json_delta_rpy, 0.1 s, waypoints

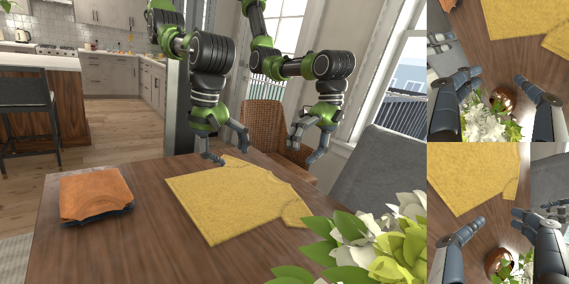R 714 -17 235, -2 60 -80, -5 80 60, 44, tips 0 -31 146, 12 30 147, -12 30 147. L 737 170 249, 27 -56 -78, 6 82 -57, 55, tips 0 36 146, 12 -35 147, -12 -35 147. Base. Camera 1158 -210 465, -87 28 -39, 26 96 12

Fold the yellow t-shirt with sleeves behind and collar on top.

{"right": {"position": {"x": -3.4, "y": 5.1, "z": 5.9}, "rotation": {"roll": -1.5, "pitch": -5.8, "yaw": 15.5}, "thumb": {"thumb_x": 0.0, "thumb_y": -0.3, "thumb_z": 0.0}, "index": {"index_x": 0.0, "index_y": 0.2, "index_z": -0.4}, "middle": {"middle_x": 0.0, "middle_y": 0.2, "middle_z": -0.4}}, "left": {"position": {"x": -7.1, "y": 7.1, "z": 3.2}, "rotation": {"roll": 5.0, "pitch": -2.0, "yaw": -13.4}, "grip": 0.44, "thumb": {"thumb_x": 0.0, "thumb_y": 0.3, "thumb_z": 0.2}, "index": {"index_x": 0.0, "index_y": -0.4, "index_z": 0.0}, "middle": {"middle_x": 0.0, "middle_y": -0.4, "middle_z": 0.0}}}
